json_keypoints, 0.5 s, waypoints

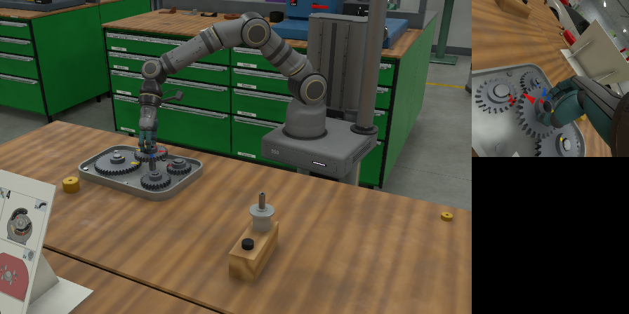R 511 -262 90, 0 1 -100, 92 39 0, 32, tips 12 17 104, 18 62 105, 3 62 105. Base. Camera 1419 663 669, -74 -51 -43, -57 82 -1
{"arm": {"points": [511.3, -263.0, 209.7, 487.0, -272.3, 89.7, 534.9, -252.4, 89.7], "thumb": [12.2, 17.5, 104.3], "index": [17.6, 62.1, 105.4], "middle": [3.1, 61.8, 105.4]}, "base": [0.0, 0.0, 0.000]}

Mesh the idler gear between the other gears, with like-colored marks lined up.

{"arm": {"points": [509.7, -262.2, 197.1, 492.9, -269.6, 77.1, 526.9, -255.1, 77.1], "thumb": [14.0, 45.4, 94.5], "index": [16.5, 43.2, 100.3], "middle": [4.0, 51.5, 102.1]}, "base": [-0.1, 0.0, 0.000]}
